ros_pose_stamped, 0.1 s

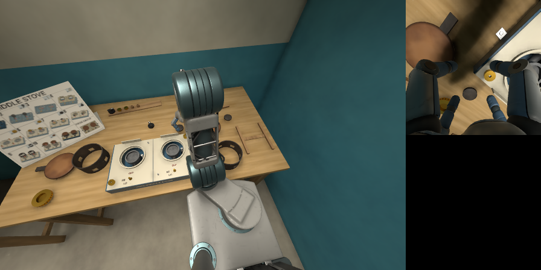R 496 140 97, 0 0 -100, 1 100 0, 93, tips 0 -56 158, 57 0 158, 0 56 158, -57 0 158. Base. Head -11 55. Camera 12 150 707, 56 -11 -82, -18 -98 0
pose: {position: {x: 0.4957, y: 0.1405, z: 0.0968}, orientation: {x: -0.007, y: -1.000, z: 0.001, w: 0.001}}
gripper: {position: 0.0931}
thumb: {thumb_x: 0.0000, thumb_y: -0.0557, thumb_z: 0.1575}
index: {index_x: 0.0573, index_y: 0.0000, index_z: 0.1577}
middle: {middle_x: 0.0000, middle_y: 0.0564, middle_z: 0.1577}
ring: {ring_x: -0.0572, ring_y: 0.0000, ring_z: 0.1578}
base: {forward: 0.0000, left: 0.0000, turn_left: 0.000}
head: {pan: -0.186, tilt: 0.961}

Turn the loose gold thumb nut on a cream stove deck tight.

pose: {position: {x: 0.4696, y: 0.1586, z: 0.0937}, orientation: {x: -0.037, y: -0.999, z: 0.005, w: 0.002}}
gripper: {position: 0.0735}
thumb: {thumb_x: 0.0000, thumb_y: -0.0437, thumb_z: 0.1575}
index: {index_x: 0.0453, index_y: 0.0000, index_z: 0.1577}
middle: {middle_x: 0.0000, middle_y: 0.0444, middle_z: 0.1577}
ring: {ring_x: -0.0452, ring_y: 0.0000, ring_z: 0.1578}
